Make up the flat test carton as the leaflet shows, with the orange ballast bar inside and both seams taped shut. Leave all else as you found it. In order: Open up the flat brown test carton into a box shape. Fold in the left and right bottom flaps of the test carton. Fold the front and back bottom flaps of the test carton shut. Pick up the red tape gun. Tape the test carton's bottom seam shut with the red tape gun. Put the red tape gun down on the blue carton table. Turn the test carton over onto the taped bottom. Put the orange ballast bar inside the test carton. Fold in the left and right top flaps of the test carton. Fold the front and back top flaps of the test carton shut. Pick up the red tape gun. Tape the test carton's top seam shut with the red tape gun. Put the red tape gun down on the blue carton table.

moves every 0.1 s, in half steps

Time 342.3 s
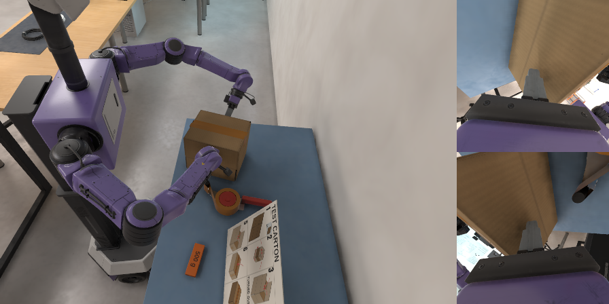C549 R499724431500576564464560429000e461659324 L515725488465576446493440420000e455656526

R508500528500498500500 L492500474
R508498528 L492496474500500498500
R505488520498500496500 L495486482500500494500
R503472510497500488500 L499470490497502488500
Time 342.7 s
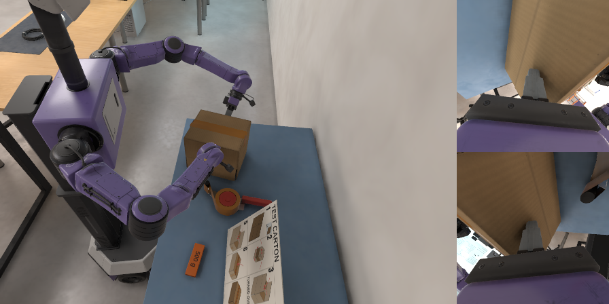C549 R500724434499577564464559428000e463659327 L514724485466577446492441420000e454655528

R502448508492500472500 L502448492490502473500
R506432506489500457500 L504432492485502457500
R510434505485502445500 L509434491481502447500
R512444505482502441500 L513444491479502443500
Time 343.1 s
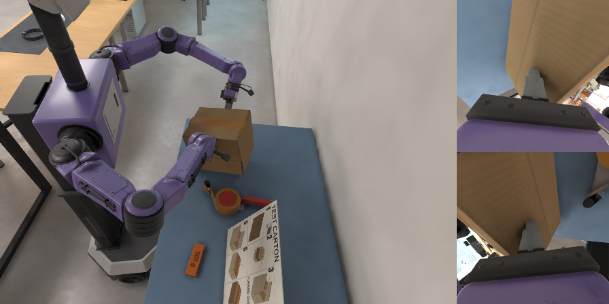C549 R501715434515579559476561424000e463650327 L515715485481580443479440423000e447649538

R516458505482502439500 L517458489478502441500
R522468503482500439500 L521466489478502441500
R526480500484500439500 L525480486478502441500
R530490500484500439500 L527492486478502441500
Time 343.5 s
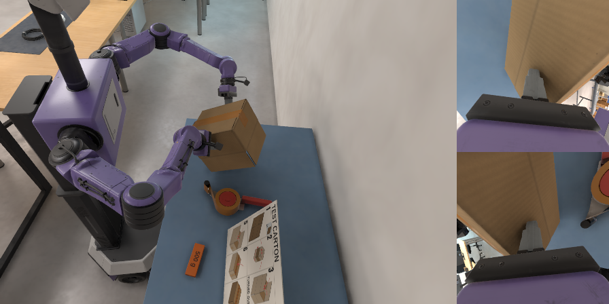C549 R504710434546574549499556417000e463644328 L520709484511574433455444431000e437651548

R532502498484500439500 L531504484478504441500
R534510498482500439500 L533512484478504441500
R538520498482500439500 L539524482478504441500
R542530495482502439500 L541536479478502441500
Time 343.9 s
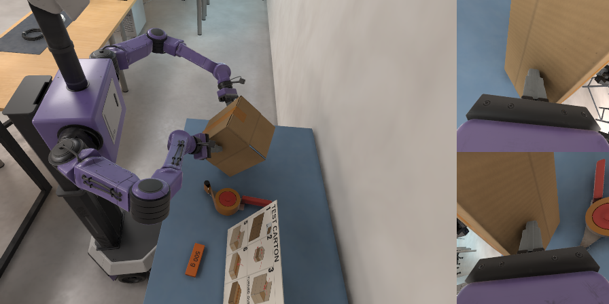C549 R509712433567561542514546412000e466646332 L525711483530561426438454437000e432658552

R546542495482500439500 L545546477478502441500
R548550493482500439500 L547554477478502441500
R550562493482500439500 L549566475478504441500
R548570493482500443500 L551576475479502443500
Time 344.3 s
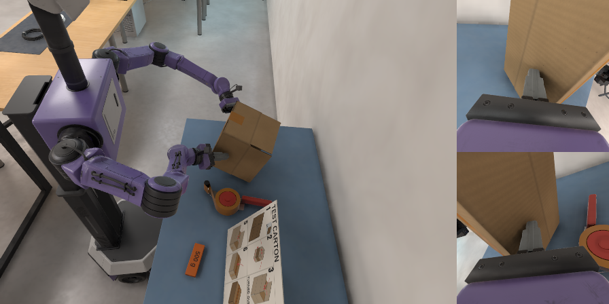C549 R518722430587535535527526407000e471654340 L534720480548535420422474443000e431674549

R540576496485498453500 L541582477481502453500e506630428
R530570498490498469500 L531578482486500471500e508606427
R518550501502498502500 L515558485498500504500e517542457
R508528502512498533500 L505534486510500537500
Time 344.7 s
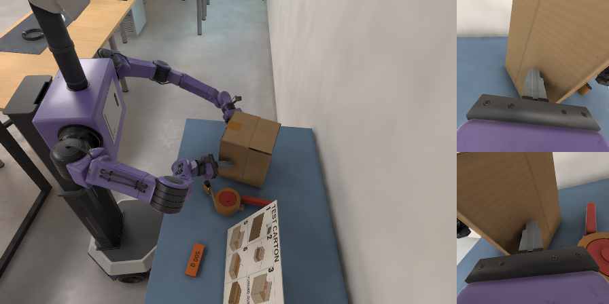C549 R523732429591524534529519406000e473664348 L540732479552525418420481443000e433691539

R504516502520498559500 L497514484520502559500
R502514504524498571500 L497510486524502571500
R500510506527498575500 L497510488526502573500
R496502508526498567500 L495504488524502569500
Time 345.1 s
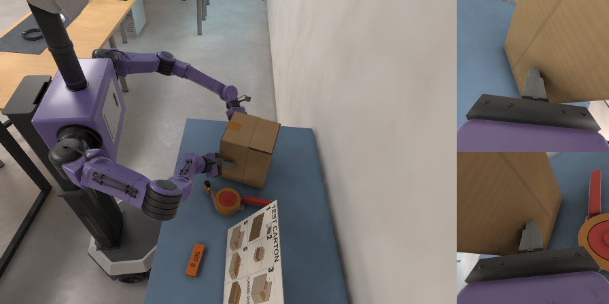C549 R523734429576553538517540410000e471658340 L540733479537552423431460440000e441679539

R497482510514498533500 L495486490512502535500
R496462508500498494500 L493466490498502496500
R496456508485498457500 L492462493485502459500
R495464510478498437500 L488468495478502439500
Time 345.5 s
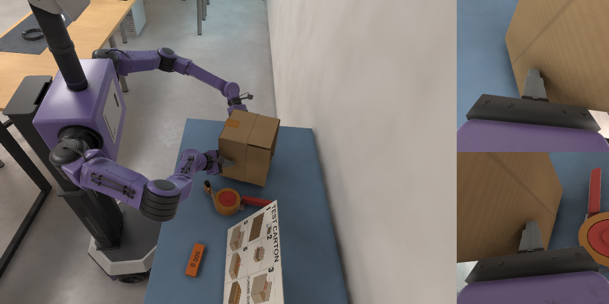C549 R523729429577551537519538409000e470654338 L539729479538550423430461440000e442675540

R493480512478498429500 L488482495474502431500
R493494512478496427500 L490496495474502429500
R491508513478496429500 L490512495474502431500
R487520513480496437500 L484524497476502437500
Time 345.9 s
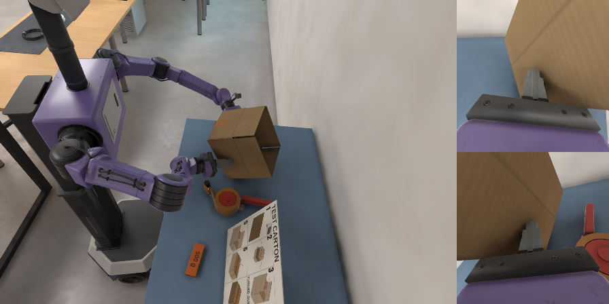C549 R521729429592521533530515406000e473660347 L538728479553521418418485444000e432688542

R467528520 L464536504486500461500
R448536527499498490500 L445542511495500490500
R434546530509498523500 L431548514507502524500
R432562532519498551500 L427564512517504553500
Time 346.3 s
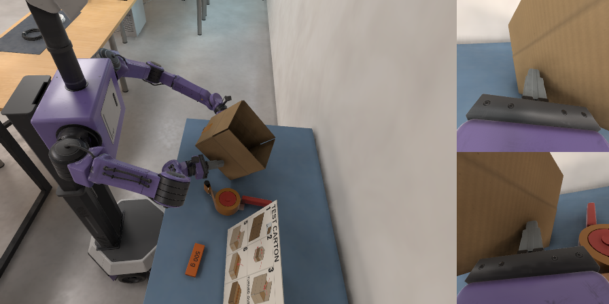C549 R512734433593517533531513406000e474668355 L529734483554517418418488443000e424695542

R444570529524498571500 L434576510524504573500
R451572525527498581500 L444578505527502581500
R457566523529498582500 L452570503527502581500
R461556520529498574500 L456558501525502575500
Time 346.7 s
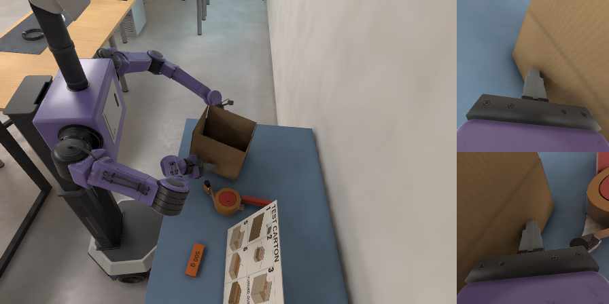C549 R504747435578550537519538409000e473669349 L521746486539549422430462440000e425684549

R475536518521498553500 L470538498517502555500
L484522495
hold
hold
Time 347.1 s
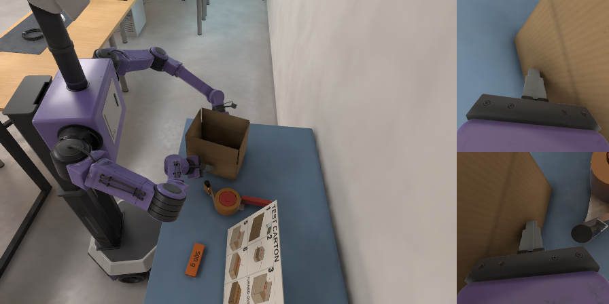C549 R502750436569560541512546412000e471669345 L518750486530560425437453438000e430679548

hold
R494488492505498510500 L498486508505502512500
R485474479507498518500 L502468526507502520500
R482450467509498521500 L506436540510502525500
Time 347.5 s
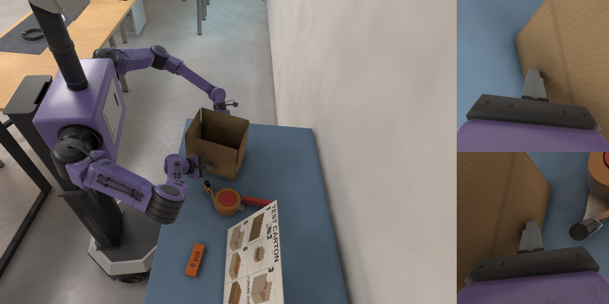C549 R500747435565563543510549413000e470668342 L519747488525563427440451437000e431677548

R480430463507498522500 L509410546510500525500
R482410463507498522500 L515390541510500525500
R484402463507502522500 L524384537512498525500
R487414459505510522500 L544398531522482527500
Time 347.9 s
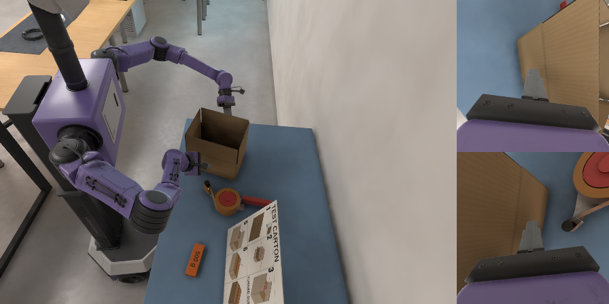C549 R497733428557569546503554416000e466657331 L521729495516570431448446433000e433667550

R491434450503522522500 L564416526536466528500
R494470438499540520500 L579430521550450525500
R493500424495558520500 L584430525557442521500
R492524408493570520500 L574416532563438510500
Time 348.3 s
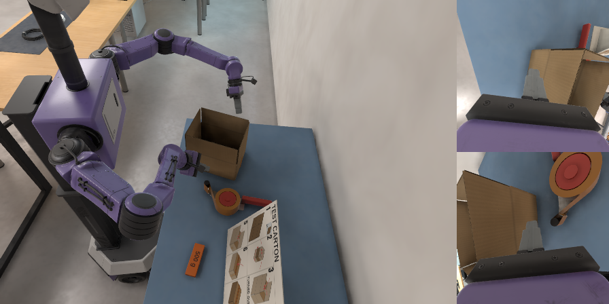C549 R496728419557575535482553417000e461650324 L532718499519586453473458413000e442655544

R490532396491574521535e496500496 L555398545564440504540
R485536383491576521500e487500483 L521382557566448500540
R478536373493574522540e474500472 L488374565564460500540
R474534365494574526539e461504458 L450378571558472502530
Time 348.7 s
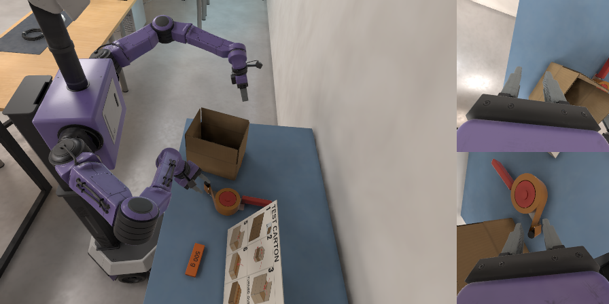C549 R494734398555584504438544435054e459651322 L537698509525597498505497400059e445638538

R470532362494572528500 L422388573550480505500
R467532358496570530500 L396406572541488510500
R467532358496568532500 L378424570529494512500
R469532358498566534500 L368444562
